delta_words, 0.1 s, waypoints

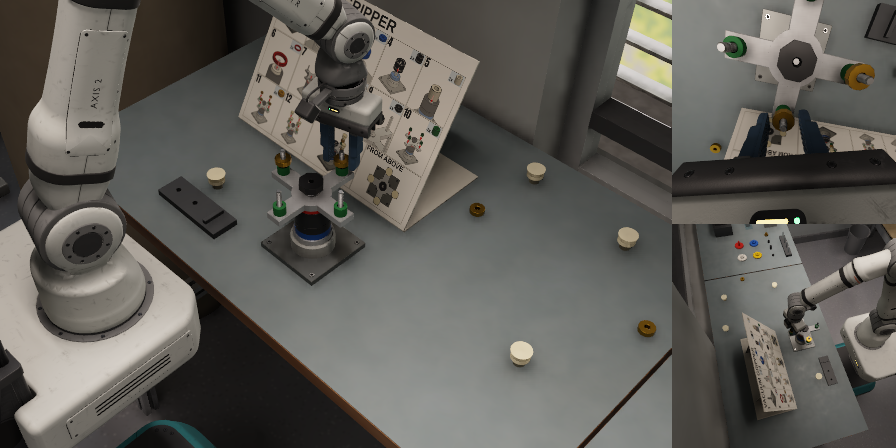R 5 915 1052, -1 100 0, -87 0 49, 33. Base. Camera 1068, 0 71 70, 100 0 0

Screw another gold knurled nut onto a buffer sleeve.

R right 1 up 20 ccw 1 B500500500
